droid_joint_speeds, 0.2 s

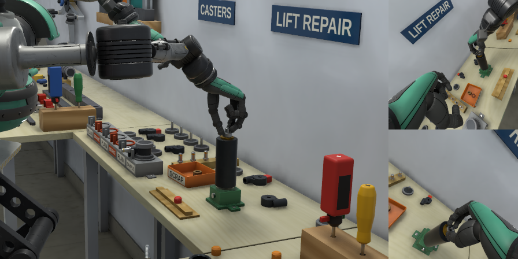R joints 103 2 -97 79 59 -61 63, 549 169 189, 8 2 -100, 90 42 8, 11, tips 15 32 125, 24 58 125, 6 58 122, -10 40 66, -22 39 59. L joints 67 127 -50 136 112 -46 10, 358 365 294, 4 -10 -99, -99 11 -5, 22, tips 17 -21 107, 17 -72 107, 7 -43 74, -10 -40 66, -21 -39 59. Torso joints 223. Camera 444 -1297 535, 2 97 -23, 100 -1 2

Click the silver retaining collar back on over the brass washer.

[0.00, 0.02, 0.00, 0.03, -0.01, 0.00, 0.01, 1.00, 0.000, 0.000, 0.000, 0.000, 0.000, 0.000, 0.000, 0.000, 0.000, -0.001, -0.001, -0.014, 0.000, 0.000, -0.005, 0.01, 0.01, 0.00, 0.00, 0.01, 0.00, 0.00, 0.77, 0.000, 0.000, 0.000, 0.000, 0.000, 0.000, 0.000, 0.000, 0.000, 0.000, 0.000, 0.000, 0.000, 0.000, 0.000, -0.002]
